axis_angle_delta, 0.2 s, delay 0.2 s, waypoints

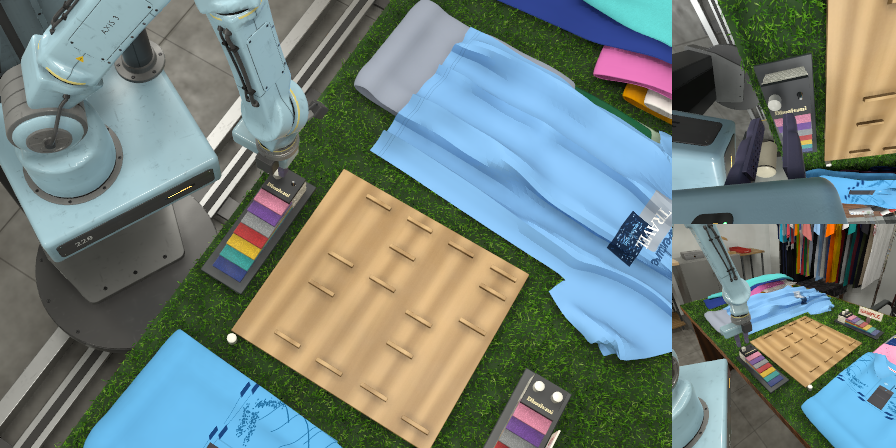R 251 294 860, 1 1 -100, 89 46 1, 23. Base. Camera 849 3 2179, -32 22 -92, 52 85 2

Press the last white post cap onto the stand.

position: 7.5 -6.9 1.0; rotation: 0.22 -0.97 -0.09 0.8; gripper: 3.0
base: 0.0 0.0 0.0
